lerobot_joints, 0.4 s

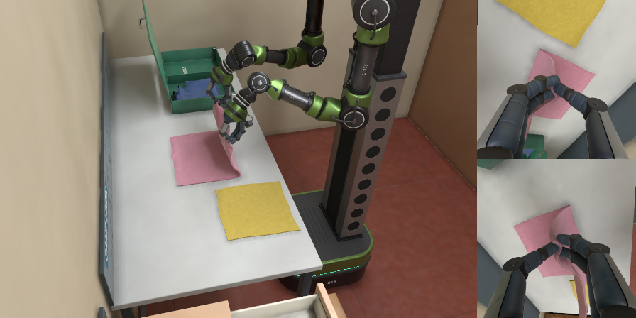R joints -19 -10 120 -25 -67 -145, 481 -139 977, 18 0 -98, -95 25 -17, 0, tips 0 -5 141, 12 8 144, -12 9 144. L joints -22 -7 118 -30 -71 -137, 487 126 981, 18 0 -98, 92 35 16, 0, tips 0 3 141, 12 -4 143, -12 -7 144. Torso joints 737. Base. Camera 757 1355 1953, -18 -74 -65, -97 23 1
{"right_j1.pos": -18.7, "right_j2.pos": -9.6, "right_j3.pos": 119.7, "right_j4.pos": -25.4, "right_j5.pos": -66.6, "right_j6.pos": -144.8, "right_grip.pos": 0, "right_thumb_x.pos": 0.0, "right_thumb_y.pos": -5.3, "right_thumb_z.pos": 140.8, "right_index_x.pos": 11.5, "right_index_y.pos": 8.1, "right_index_z.pos": 144.0, "right_middle_x.pos": -11.5, "right_middle_y.pos": 8.7, "right_middle_z.pos": 144.3, "left_j1.pos": -21.5, "left_j2.pos": -7.2, "left_j3.pos": 118.2, "left_j4.pos": -30.1, "left_j5.pos": -71.0, "left_j6.pos": -137.5, "left_grip.pos": 0, "left_thumb_x.pos": 0.0, "left_thumb_y.pos": 3.4, "left_thumb_z.pos": 141.4, "left_index_x.pos": 11.5, "left_index_y.pos": -3.5, "left_index_z.pos": 143.4, "left_middle_x.pos": -11.5, "left_middle_y.pos": -6.5, "left_middle_z.pos": 144.3, "t1.pos": 737.3, "forward.pos": 0.0, "left.pos": 0.0, "turn_left.pos": 0.0}

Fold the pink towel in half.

{"right_j1.pos": -16.2, "right_j2.pos": -3.9, "right_j3.pos": 111.4, "right_j4.pos": -22.4, "right_j5.pos": -66.0, "right_j6.pos": -147.6, "right_grip.pos": 0, "right_thumb_x.pos": 0.0, "right_thumb_y.pos": 15.7, "right_thumb_z.pos": 127.7, "right_index_x.pos": 11.5, "right_index_y.pos": -9.7, "right_index_z.pos": 134.9, "right_middle_x.pos": -11.5, "right_middle_y.pos": -9.6, "right_middle_z.pos": 134.8, "left_j1.pos": -18.6, "left_j2.pos": -0.7, "left_j3.pos": 109.4, "left_j4.pos": -27.1, "left_j5.pos": -70.6, "left_j6.pos": -140.0, "left_grip.pos": 0, "left_thumb_x.pos": 0.0, "left_thumb_y.pos": -18.4, "left_thumb_z.pos": 126.6, "left_index_x.pos": 11.5, "left_index_y.pos": 13.0, "left_index_z.pos": 134.5, "left_middle_x.pos": -11.5, "left_middle_y.pos": 13.3, "left_middle_z.pos": 133.7, "t1.pos": 737.4, "forward.pos": 0.0, "left.pos": -0.1, "turn_left.pos": 0.0}
